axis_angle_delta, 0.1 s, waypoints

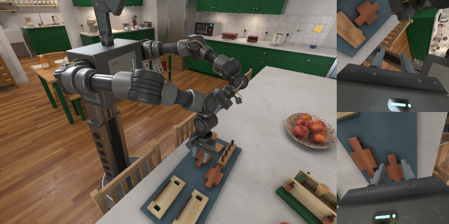R 621 -134 68, 0 0 -100, -98 22 0, 44. L 596 33 211, -49 -56 -67, -64 -28 71, 42. Base. Camera 698 -657 667, -35 75 -56, 91 43 1

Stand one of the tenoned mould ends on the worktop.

right position: 0.1 0.1 -1.4; rotation: -0.11 0.06 0.99 0.5
left position: 0.0 0.0 0.0; rotation: -0.63 0.67 0.40 0.6
base: 0.0 0.0 0.0
